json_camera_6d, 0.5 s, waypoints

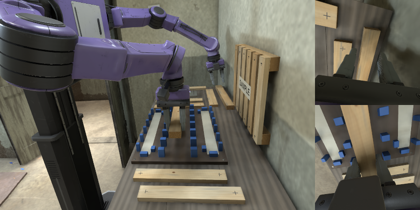R 57 64 620, 11 93 36, 98 -5 -17, 35. L 354 -139 1166, 27 91 32, 96 -21 -20, 46. Base. Camera 1193, -10 -93 -36
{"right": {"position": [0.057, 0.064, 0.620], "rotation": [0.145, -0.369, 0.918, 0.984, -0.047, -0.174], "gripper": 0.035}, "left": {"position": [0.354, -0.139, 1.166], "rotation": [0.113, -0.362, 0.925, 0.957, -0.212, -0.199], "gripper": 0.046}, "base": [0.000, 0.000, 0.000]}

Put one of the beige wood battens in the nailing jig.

{"right": {"position": [-0.040, 0.088, 0.672], "rotation": [0.144, -0.374, 0.916, 0.984, -0.040, -0.171], "gripper": 0.000}, "left": {"position": [0.355, -0.138, 1.167], "rotation": [0.111, -0.363, 0.925, 0.958, -0.209, -0.197], "gripper": 0.046}, "base": [0.000, 0.000, 0.000]}
